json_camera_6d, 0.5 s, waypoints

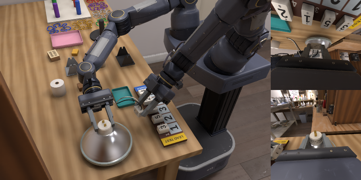R -101 113 759, 36 79 -50, -93 24 -28, 44. L 21 67 829, -63 75 21, 48 59 -66, 37. Camera 697, 1 -74 -67
{"right": {"position": [-0.101, 0.113, 0.759], "rotation": [0.097, -0.569, -0.817, -0.929, 0.243, -0.279], "gripper": 0.044}, "left": {"position": [0.021, 0.067, 0.829], "rotation": [0.618, 0.308, 0.724, 0.477, 0.585, -0.656], "gripper": 0.037}}

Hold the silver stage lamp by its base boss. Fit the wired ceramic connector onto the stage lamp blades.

{"right": {"position": [-0.101, 0.113, 0.758], "rotation": [0.095, -0.567, -0.818, -0.929, 0.244, -0.277], "gripper": 0.034}, "left": {"position": [0.002, 0.022, 0.771], "rotation": [0.640, 0.603, 0.476, 0.247, 0.425, -0.871], "gripper": 0.028}}
